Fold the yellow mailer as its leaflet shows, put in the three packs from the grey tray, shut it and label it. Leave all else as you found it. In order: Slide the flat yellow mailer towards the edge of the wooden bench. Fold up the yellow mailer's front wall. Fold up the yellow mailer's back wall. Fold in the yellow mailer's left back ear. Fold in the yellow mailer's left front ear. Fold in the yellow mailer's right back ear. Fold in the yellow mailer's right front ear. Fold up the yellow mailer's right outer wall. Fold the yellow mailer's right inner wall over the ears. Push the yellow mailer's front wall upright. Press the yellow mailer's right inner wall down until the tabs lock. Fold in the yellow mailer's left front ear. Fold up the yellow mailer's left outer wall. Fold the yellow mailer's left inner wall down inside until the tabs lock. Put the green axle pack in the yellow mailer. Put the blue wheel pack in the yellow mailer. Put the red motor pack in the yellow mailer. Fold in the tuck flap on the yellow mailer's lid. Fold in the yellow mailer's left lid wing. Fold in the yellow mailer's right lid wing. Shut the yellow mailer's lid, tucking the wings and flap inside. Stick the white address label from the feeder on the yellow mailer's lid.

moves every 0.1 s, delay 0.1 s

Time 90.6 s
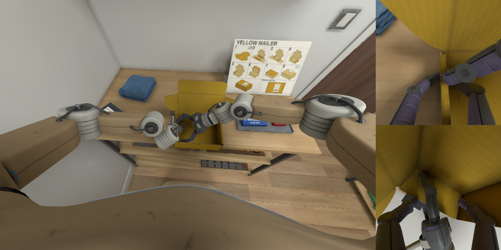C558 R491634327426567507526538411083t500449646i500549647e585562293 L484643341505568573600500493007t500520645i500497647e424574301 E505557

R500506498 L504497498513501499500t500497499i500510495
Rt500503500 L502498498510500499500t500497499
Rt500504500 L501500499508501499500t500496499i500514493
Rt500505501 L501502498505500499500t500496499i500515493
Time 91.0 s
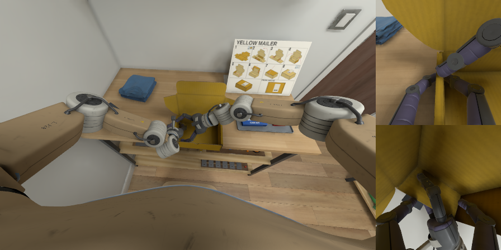C558 R491634327425566508526539412085t500448645i500549647e585563293 L485642342507557582600500492006t500518644i500495648e429569305 E505557

Rt500505501 L501504498t500496499i500516492
Rt500506501 Li500517492
L501505498503501500500i500516492
Rt500507501
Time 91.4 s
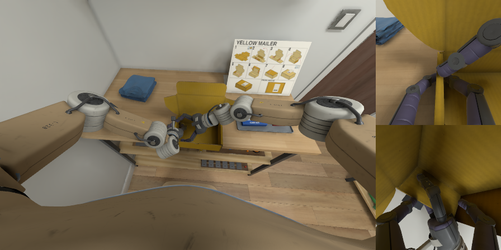C558 R491635327425566508525539412084t500448646i500549647e585563293 L485642342507557582600500492005t500517644i500496648e430569305 E505557

Lt500496499
Rt500508501
Rt500508501
Rt500509501
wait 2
R500507497t500509500 L501505498
R500509497
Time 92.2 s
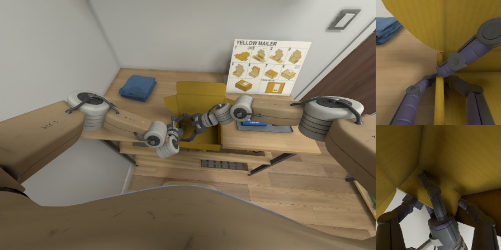C558 R491634328425566508525540412083t500449646i500549647e585563293 L485642342507557582600500492005t500517645i500496648e429569305 E505557

R501510497
Rt500510501
Rt500511501
Rt500512501
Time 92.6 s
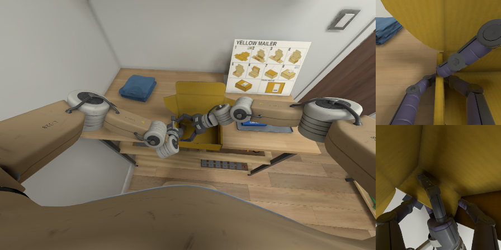C558 R491635328425565509525541412084t500448646i500549647e585563293 L485643342507557582600500492005t500517645i500496648e430569305 E505557

hold
Rt500513501
hold
Rt500513501
R501507497t500513500i500495500 L501505498503500500500t500497499i500513494
R501500497t500509500 L501502499497500500500t500499500i500505498
R503490497t500507500i500495500e500487505 L500497500490500501500t500501500i500499500
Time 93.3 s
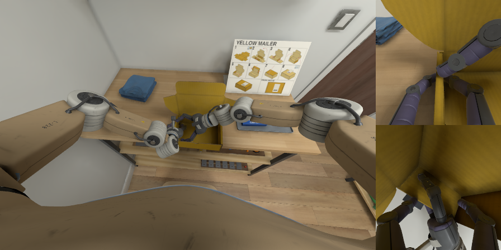C558 R491635328425566509525541412080t500449646i500546647e585563293 L485643342507560580600500492005t500518645i500496648e428569305 E505557

R520480493495500498500i500496500e520481502 L499496501492500501500t500503500i500497500e484511493
R541473489495502499500e541478495 L499496500497500500500t500504500i500495500
R557475491490509499500 Lt500511501i500481499
R563479497483515498500i500495500 Lt500509501i500484499
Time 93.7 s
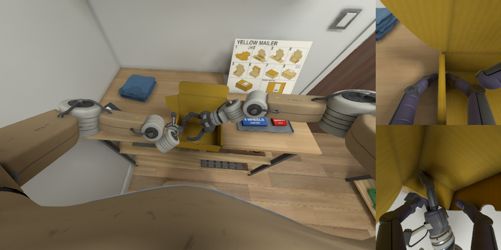C558 R505626324427568508521533408070t500455646i500542647e599555290 L485642342506566575600500492016t500523645i500490647e424573302 E505557

R563483503478519498500t500510499i500481497 L500498499t500503500i500488499
R563486505476521498500t500499500i500497500 Lt500496500
R562497502482517498500t500501500i500505500 Lt500493500i500499500
R560507499488511499500t500497500
